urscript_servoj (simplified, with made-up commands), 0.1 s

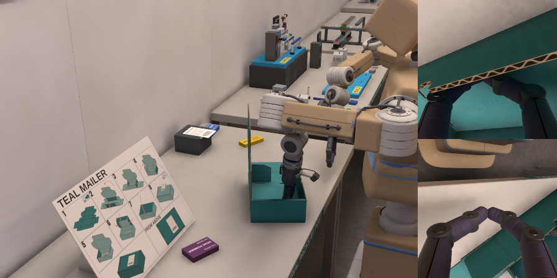R joints 89 61 -109 128 -48 3 62, 268 -206 872, -6 50 -86, 0 87 50, 0, tips 0 -7 146, 0 6 146. L joints 91 -5 -116 91 -54 -7 96, 348 -6 816, 10 -18 -98, -1 98 -18, 0, tips 0 1 142, 0 -9 145. Torso joints 502. Base. Camera -67 1374 1662, 41 -82 -40, -90 -44 -3
right: servoj([1.5525, 1.0639, -1.9056, 2.2307, -0.8464, 0.0550, 1.0747])
right: rq_move(255)
right: set_thumb([0.000, -0.007, 0.146])
right: set_index([0.000, 0.006, 0.146])
left: servoj([1.5894, -0.0851, -2.0229, 1.5799, -0.9452, -0.1273, 1.6697])
left: rq_move(255)
left: set_thumb([0.000, 0.001, 0.142])
left: set_index([0.000, -0.009, 0.145])
set_torso([0.502])
set_base([0.000, 0.000, 0.0000])

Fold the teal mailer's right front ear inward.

right: servoj([1.5531, 1.0659, -1.9044, 2.2326, -0.8462, 0.0572, 1.0715])
right: set_thumb([0.000, -0.005, 0.145])
right: set_index([0.000, 0.002, 0.145])
left: servoj([1.5773, -0.0913, -2.0354, 1.5654, -0.9435, -0.1262, 1.6597])
left: set_thumb([0.000, -0.016, 0.132])
left: set_index([0.000, 0.024, 0.125])
set_base([0.000, 0.000, 0.0003])
